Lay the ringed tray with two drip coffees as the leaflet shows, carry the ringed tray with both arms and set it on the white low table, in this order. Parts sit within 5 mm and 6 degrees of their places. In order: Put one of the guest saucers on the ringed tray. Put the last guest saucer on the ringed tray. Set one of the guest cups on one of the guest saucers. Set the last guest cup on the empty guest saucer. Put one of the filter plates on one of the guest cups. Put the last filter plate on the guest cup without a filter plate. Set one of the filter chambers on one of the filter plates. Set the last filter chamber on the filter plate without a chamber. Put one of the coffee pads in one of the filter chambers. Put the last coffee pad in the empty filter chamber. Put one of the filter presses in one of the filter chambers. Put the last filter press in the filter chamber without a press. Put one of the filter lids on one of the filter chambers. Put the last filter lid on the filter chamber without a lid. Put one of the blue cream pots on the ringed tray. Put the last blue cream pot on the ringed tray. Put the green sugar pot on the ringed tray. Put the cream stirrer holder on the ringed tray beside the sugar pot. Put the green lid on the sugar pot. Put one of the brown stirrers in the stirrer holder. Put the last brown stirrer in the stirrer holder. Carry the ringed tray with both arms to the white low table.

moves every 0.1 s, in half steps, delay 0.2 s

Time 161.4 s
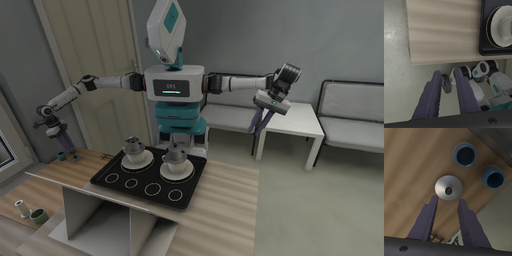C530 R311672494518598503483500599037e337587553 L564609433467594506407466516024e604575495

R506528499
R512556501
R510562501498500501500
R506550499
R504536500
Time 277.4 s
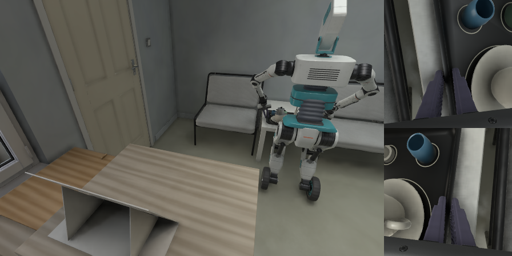C530 R803742687484586548589533470020e831627608 L696743723537592509589467470019e638625678

R502480487 L491482493
R507458476 L482460491
R509450471 L476446492
R508448469 L476442492
R511438464 L473434490
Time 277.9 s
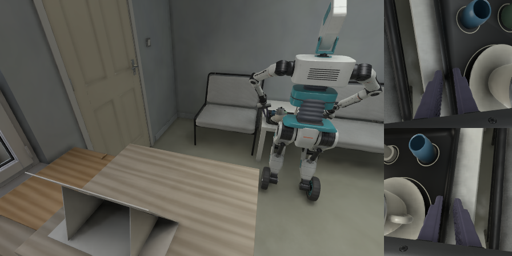C530 R804736684484586548589533470020e837624601 L693737723538592510589467470020e631618679

R513430459 L469426490
R513426459 L467422490
R509432461 L471426491
R507458476 L483454493
hold
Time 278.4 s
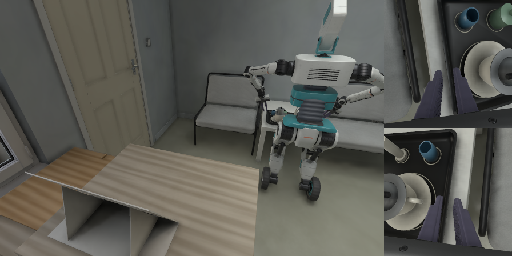C530 R807717673484586549589533470020e847612587 L685717720537592510589467470020e616603677

hold
hold
hold
hold
R499502498
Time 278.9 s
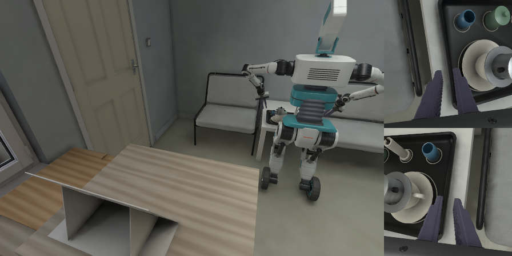C530 R808714672484586548589533470020e847611586 L684713720538592509589467470020e615602676

hold
hold
hold
hold
hold
hold
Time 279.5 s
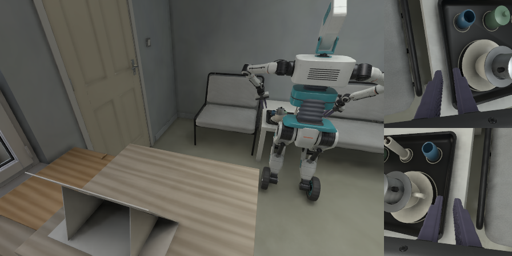C530 R808714671484586548589533470020e847611586 L684713720538592509589467470020e615603676

hold
hold
hold
hold
hold
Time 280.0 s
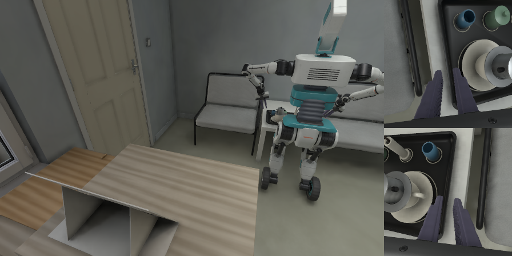C530 R808714671484586548589533470020e847611586 L684713720538592509589467470020e615603676

done
